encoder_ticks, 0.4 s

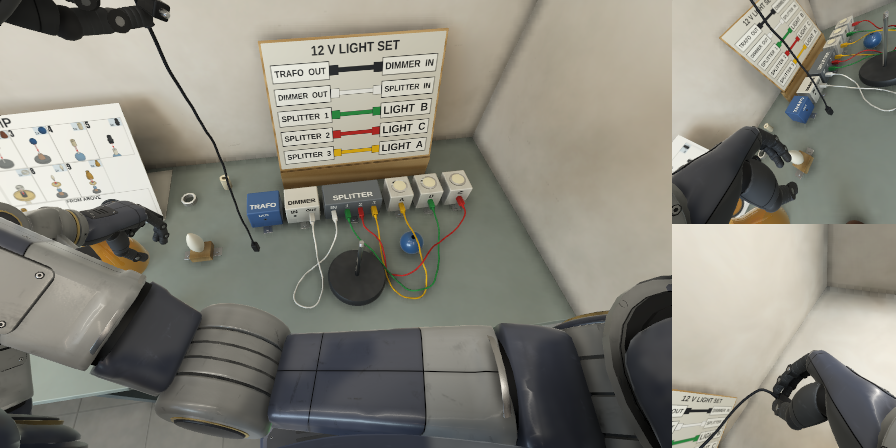R joints -75 82 10 48 -121 -106 48, 417 115 584, 57 -62 -54, 36 -40 84, 6, tips 15 35 124, 24 54 125, 7 57 126, -10 42 56, -22 42 51. L joints 80 39 -63 108 60 -89 -27, 431 304 182, -1 0 -100, -84 54 0, 27, tips 14 -26 125, 23 -68 125, 6 -68 125, -10 -40 66, -21 -39 59. Torso joints 620. Base. Camera 102 -7 689, 54 -8 -84, -14 -99 0
1191,2979,2160,2592,668,847,2594,6,15,35,124,24,54,125,7,57,126,-10,42,56,-22,42,51,2958,2496,1331,3280,2728,1037,1744,27,14,-26,125,23,-68,125,6,-68,125,-10,-40,66,-21,-39,59,620,0,0,2048

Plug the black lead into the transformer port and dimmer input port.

1182,2864,2170,2715,688,854,2596,0,17,51,118,22,48,123,6,48,121,-10,41,57,-21,42,51,2957,2495,1330,3282,2726,1038,1746,27,15,-27,125,23,-68,125,6,-67,125,-10,-40,66,-21,-39,59,620,0,0,2048
